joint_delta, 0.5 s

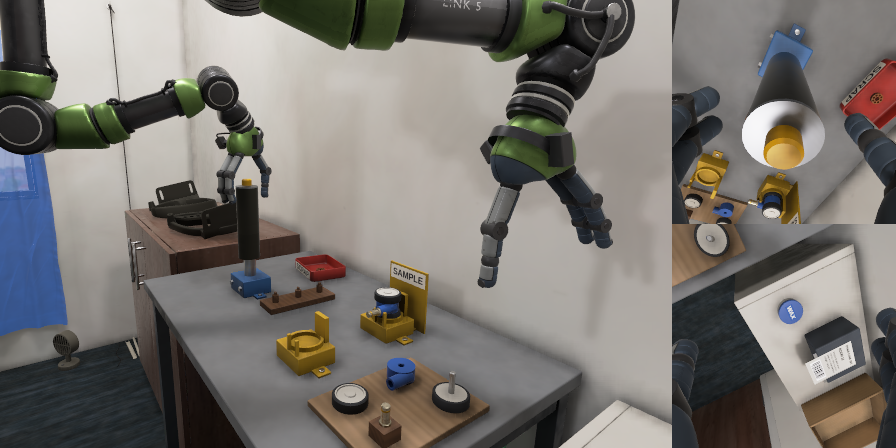R joints 9 48 38 -6 -112 -10, 705 -327 240, 24 -3 -97, 97 1 24, 126, tips 0 -75 146, 12 74 147, -12 74 147. L joints 0 -12 122 -24 -78 -143, 432 265 234, 0 0 -100, 78 62 0, 92, tips 0 55 146, 12 -54 147, -12 -54 146. Torso joints 771. Base. Camera 354 -679 366, 29 93 -21, 96 -29 1

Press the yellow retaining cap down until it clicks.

L500484408486599547501t500500500i500500500m500500501 B500500500
